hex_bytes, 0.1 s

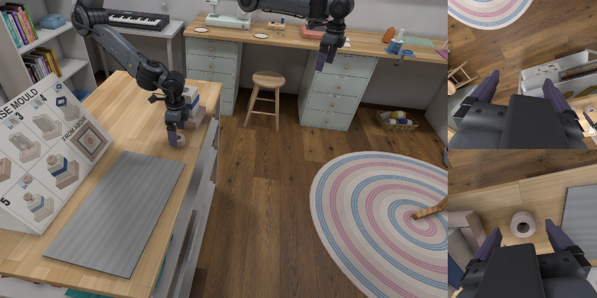R -143 638 807, 0 100 0, -15 0 -99, 94. L 427 435 1046, 0 100 0, -63 0 -78, 94. Base. Camera 1526, 3 66 75, 100 -5 0

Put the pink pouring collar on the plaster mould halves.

7FC804860800800800000800800800800800800000800800800
